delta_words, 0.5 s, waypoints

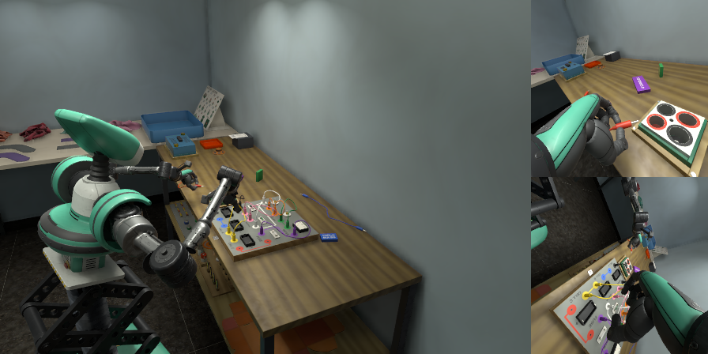R -117 662 1201, 34 90 26, -60 0 80, 25, tips 16 19 106, 16 74 108, 6 44 74, -10 40 66, -21 39 60. L -325 791 1638, 47 87 15, -3 18 -98, 1, tips 18 -35 106, 19 -56 108, 6 -46 62, -10 -43 55, -22 -42 50. Base. Camera 1667, 0 41 91, 100 0 0

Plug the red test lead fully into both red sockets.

R right 0 open 1t500500500i500500500m500500500r500500500l500500500 L left 3 up 66 away 23 tipaway 17 cw 13 tipright 3 close 1t501492497i501507496m500500500r500500500l500500500 B500500500
